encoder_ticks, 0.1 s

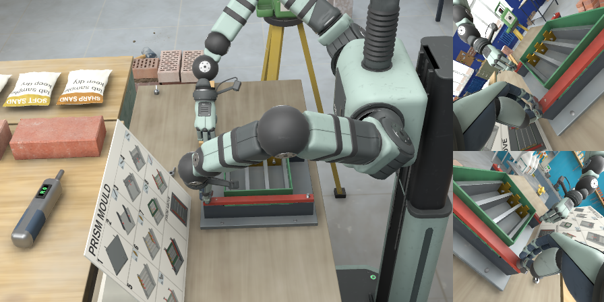R joints 134 23 20 110 -8 -27 -85, 449 -94 83, 0 0 -100, 6 100 0, 0, tips 11 42 99, 20 45 103, 5 50 104, -8 35 49. L joints 132 30 25 108 0 -30 -93, 456 112 80, 2 -1 -100, -2 100 -1, 4, tips 18 -28 104, 21 -53 107, 4 -35 99, -8 -35 47. Torso joints 721. Base. Camera 346 1166 1065, 4 -78 -63, -100 -1 -5
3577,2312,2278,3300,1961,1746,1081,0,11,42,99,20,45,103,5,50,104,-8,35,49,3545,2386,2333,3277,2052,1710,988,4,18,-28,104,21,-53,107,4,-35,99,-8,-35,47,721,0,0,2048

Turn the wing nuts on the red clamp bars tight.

3583,2321,2280,3335,1987,1845,1159,0,15,49,96,18,41,101,5,42,101,-8,35,49,3559,2404,2333,3320,2070,1780,1056,4,23,-27,104,20,-53,106,4,-35,98,-8,-34,48,721,0,0,2048
